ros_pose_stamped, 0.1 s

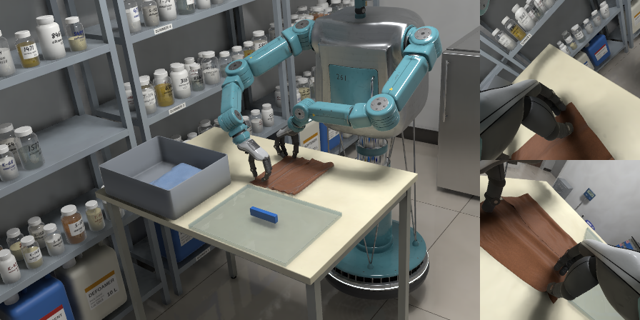R 530 -153 25, 0 -5 -100, 1 100 -5, 27, tips 15 26 125, 21 68 126, 4 68 126. L 345 -157 25, 0 4 -100, 1 100 4, 28, tips 15 -26 124, 21 -68 126, 4 -68 125. Base. Camera 1858 994 953, -66 -61 -44, -63 76 -12
right_pose: {position: {x: 0.5302, y: -0.1531, z: 0.0255}, orientation: {x: -0.007, y: -1.000, z: 0.026, w: 0.001}}
right_gripper: {position: 0.0274}
right_thumb: {thumb_x: 0.0148, thumb_y: 0.0257, thumb_z: 0.1247}
right_index: {index_x: 0.0214, index_y: 0.0680, index_z: 0.1255}
right_middle: {middle_x: 0.0041, middle_y: 0.0681, middle_z: 0.1255}
left_pose: {position: {x: 0.3452, y: -0.1569, z: 0.0253}, orientation: {x: -0.005, y: -1.000, z: -0.022, w: 0.001}}
left_gripper: {position: 0.0276}
left_thumb: {thumb_x: 0.0151, thumb_y: -0.0256, thumb_z: 0.1244}
left_index: {index_x: 0.0213, index_y: -0.0679, index_z: 0.1256}
left_middle: {middle_x: 0.0040, middle_y: -0.0684, middle_z: 0.1250}
base: {forward: 0.0000, left: 0.0000, turn_left: 0.000}

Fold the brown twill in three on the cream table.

right_pose: {position: {x: 0.5303, y: -0.1530, z: 0.0245}, orientation: {x: -0.007, y: -1.000, z: 0.026, w: 0.001}}
right_thumb: {thumb_x: 0.0151, thumb_y: 0.0260, thumb_z: 0.1246}
right_index: {index_x: 0.0213, index_y: 0.0681, index_z: 0.1255}
right_middle: {middle_x: 0.0045, middle_y: 0.0676, middle_z: 0.1255}
left_pose: {position: {x: 0.3452, y: -0.1570, z: 0.0243}, orientation: {x: -0.005, y: -1.000, z: -0.022, w: 0.001}}
left_gripper: {position: 0.0272}
left_thumb: {thumb_x: 0.0149, thumb_y: -0.0255, thumb_z: 0.1244}
left_index: {index_x: 0.0214, index_y: -0.0680, index_z: 0.1256}
left_middle: {middle_x: 0.0040, middle_y: -0.0689, middle_z: 0.1251}
base: {forward: 0.0000, left: 0.0002, turn_left: 0.000}
